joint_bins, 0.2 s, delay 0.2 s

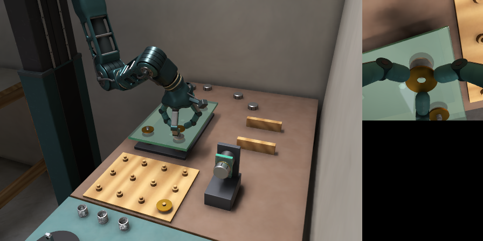R joints 29 14 108 37 -103 125, 439 -130 83, -2 -1 -100, -76 -65 2, 33, tips 0 -26 136, 21 12 136, -21 12 136. Torso joints 744. Base. Camera 762 -924 619, -32 80 -51, 94 35 -3

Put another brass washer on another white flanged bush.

127 126 126 127 132 126 31 128 128 128 128 128 128 128 128 128 128 128 128 128
